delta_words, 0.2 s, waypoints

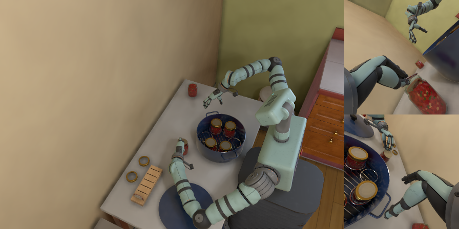R 191 1304 1182, 0 100 0, -97 0 -24, 81, tips 12 -10 103, 18 89 104, 3 90 106. L 1 1392 970, 10 69 72, -5 72 -69, 3, tips 13 -29 105, 18 -43 106, 4 -47 105. Base. Camera 2345, -3 76 65, 100 4 0

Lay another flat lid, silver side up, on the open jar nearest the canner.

R right 0t500500501i500499500m500500500 L right 0 tipnear 4 tipleft 1 open 10t500505500i500490500m500494500 B500500500
